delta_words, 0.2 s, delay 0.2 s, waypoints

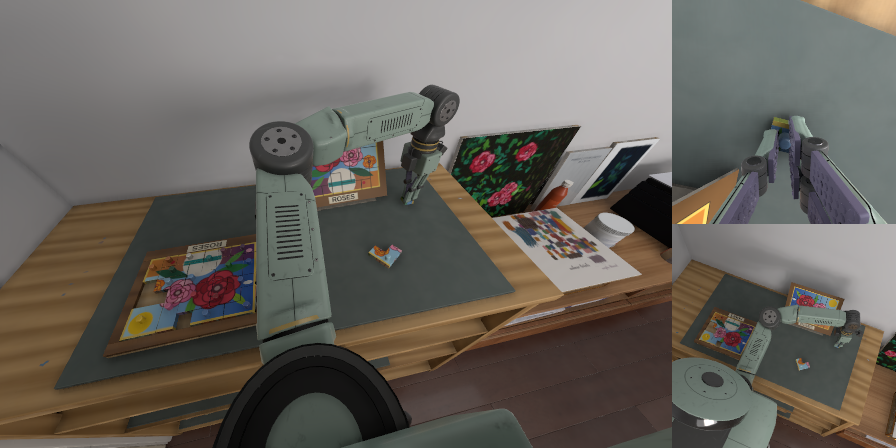R 217 427 522, 0 100 0, 48 0 -88, 9. Base. Camera 466, 0 73 68, 100 0 0

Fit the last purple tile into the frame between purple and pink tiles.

R left 10 up 30 near 10 close 9 B500500500
